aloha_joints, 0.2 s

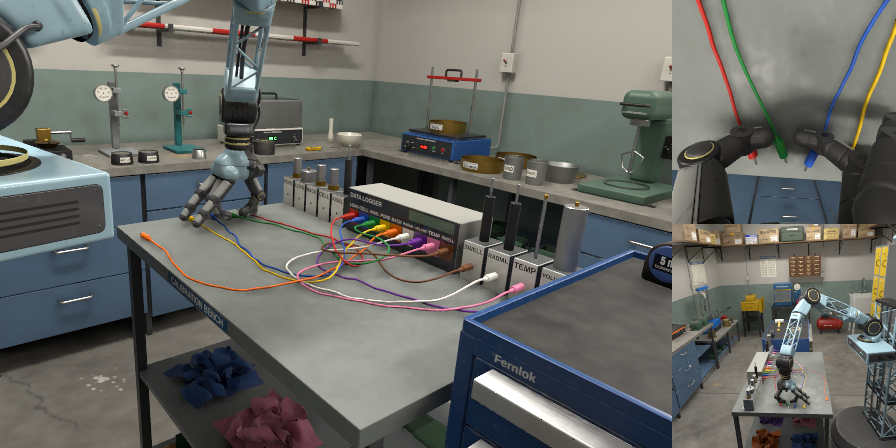R joints -1 59 36 93 -44 44 -117, 702 312 857, -3 1 -100, -99 10 3, 22, tips 0 -24 157, 30 125 157, 0 21 160, -30 124 157. Torso joints 576. Base. Camera -106 -686 1242, 74 61 -29, 65 -76 6
[-0.019, 1.026, 0.628, 1.625, -0.770, 0.774, -2.040, 0.15, 0.000, -0.024, 0.157, 0.030, 0.125, 0.157, 0.000, 0.021, 0.160, -0.030, 0.124, 0.157, 0.576, 0.000, 0.000, 0.000]

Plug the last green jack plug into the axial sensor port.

[-0.018, 1.027, 0.629, 1.623, -0.769, 0.776, -2.043, 0.15, 0.000, -0.024, 0.158, 0.030, 0.124, 0.157, 0.000, 0.022, 0.160, -0.030, 0.125, 0.157, 0.576, 0.000, 0.000, 0.000]
